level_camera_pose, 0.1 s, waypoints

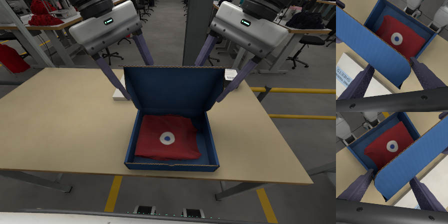R 111 204 278, -31 95 -1, -65 -20 74, 90. L -79 204 285, 31 95 -4, -71 21 -67, 90. Base. Head 3 49. Camera 1258, 0 75 66, 100 0 0
R528551320469595499435480574090 L480551321531595496429521433090 B500500500 E500500

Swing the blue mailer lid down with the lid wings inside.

R528551321469595499435479573086 L481551323531595496429521433089 E501500
